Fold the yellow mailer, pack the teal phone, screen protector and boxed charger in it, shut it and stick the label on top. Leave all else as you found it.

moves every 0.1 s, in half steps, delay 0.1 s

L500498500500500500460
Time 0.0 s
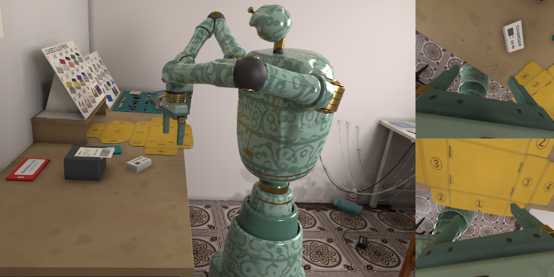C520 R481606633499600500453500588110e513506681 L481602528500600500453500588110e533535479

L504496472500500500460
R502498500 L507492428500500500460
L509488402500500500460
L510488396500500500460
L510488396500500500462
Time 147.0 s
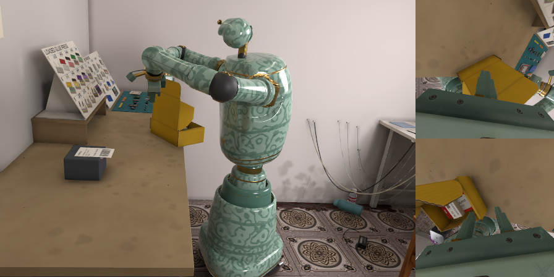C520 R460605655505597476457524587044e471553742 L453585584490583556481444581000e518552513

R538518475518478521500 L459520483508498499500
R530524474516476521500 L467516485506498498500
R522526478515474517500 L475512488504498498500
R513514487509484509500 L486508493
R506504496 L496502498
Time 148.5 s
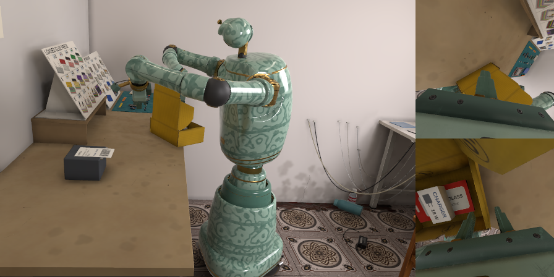C520 R468622647489599491436500577044e459552722 L443589579491578561479438576000e513557516

hold
hold
R502498502500500500460
R502498502500500500460
R502500500500500500462
hold
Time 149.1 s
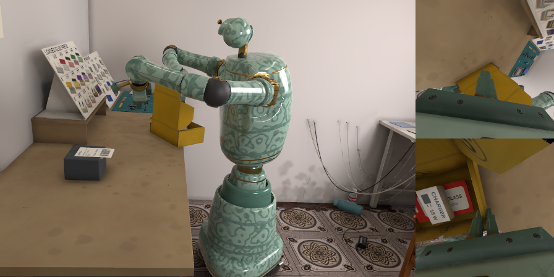C520 R468622648489599491436500577009e459552722 L443589579491578561479438576000e513557516

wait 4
R498500502500502500500
R496500502500506500500
R490500503500512500500
R485500507500518500500
R485500507500520500500
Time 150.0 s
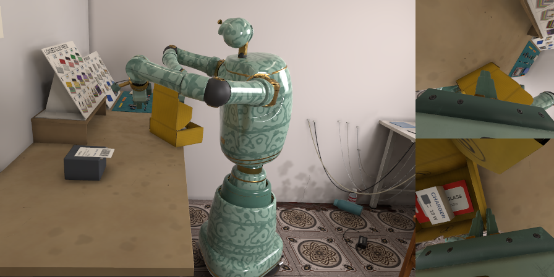C520 R467622648489599492440500580009e459553722 L443589579491578561479438576000e513557516

R483500507500522500500
R481500507500524500500
R482500505500524500500
R482500503500524500500
R482500503500524500500
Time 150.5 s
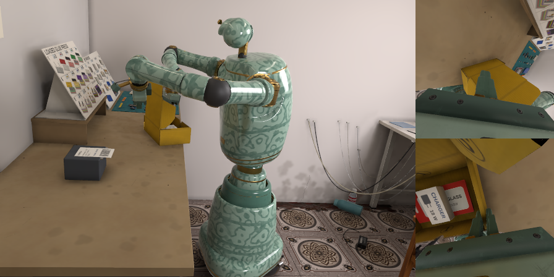C520 R462622650488599494458500591009e460553723 L443589579491578561479438576000e513557516

R484500503500524500500
R484500501500522500500
R484500499500520500500
R488500499500518500500
R490500499500512500500
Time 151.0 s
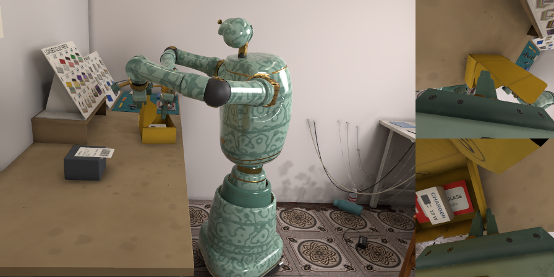C520 R457622650487599497478500598009e459554723 L443589579491579561479438576000e513557516

R494500500502508500500
hold
R500500502500502500500
hold
hold
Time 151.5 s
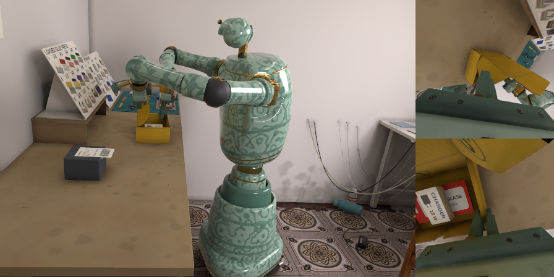C520 R456622650486599498485500599009e459554722 L443589579491578561479438576000e513557516

R500500500500500500519
hold
hold
R502498500
R502496500
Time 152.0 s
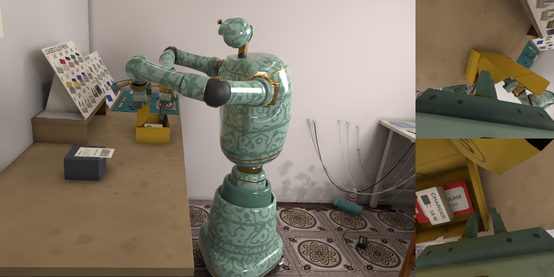C520 R456622650487599498485500599028e459554722 L443589579491579561479438576000e513557516

R502482500
R502464500
R499446508492502497500
R494436520483504493500
R492444531477506490500
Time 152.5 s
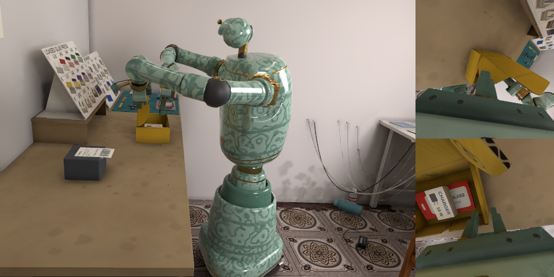C520 R456615650487599495486503599028e461551725 L443590579491578561479438576000e513557516

R489458537473508488500
R487464539471510488500
R487464539471510488500 L502500502
R479466535471508488500 L506500504500498498500
R468466528471506486500 L508502505502496498500
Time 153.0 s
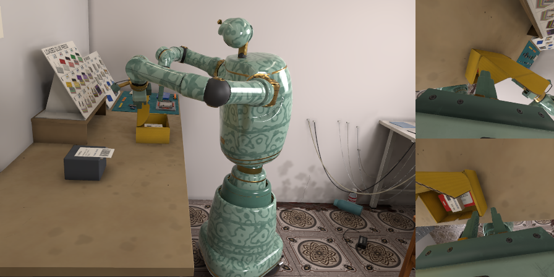C520 R453602660496595470495529595028e474555746 L443590579491578561479438576000e513557516

R454466521471504486500 L508504505502496498500
R443468510471502486500 L508504505502496498500
R440472495473500486500 L508502505502496498500
R445476480475500490500 L508502507502496496500
R460486467480500494500 L508502507502496496500
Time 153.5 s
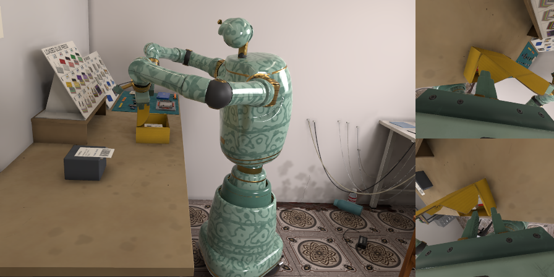C520 R439593665508583445504555584028e479559751 L445590581491578562475438574000e515558515

R475492462486500497500 L510502505502496498500
R488496475
L502500500
hold
hold
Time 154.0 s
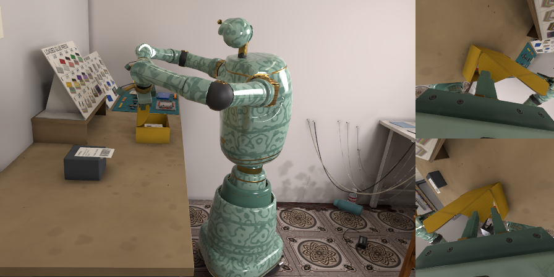C520 R433591658511577437505563577028e474560747 L446591582490577563472437572000e516559514

R502500500500500500472
hold
L502498500
hold
R502498498 L502498502
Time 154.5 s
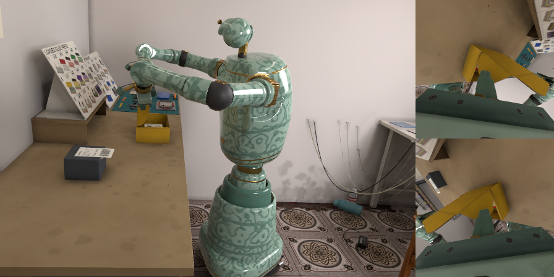C520 R433591658510577437505563577000e474560747 L446591582491577563472437572000e516559514

R505496486 L499496516
R508496473 L496496532
R510498471 L497498534e487490511
R510498473e491492489 L502498530e489492509
R508498477 L502498526
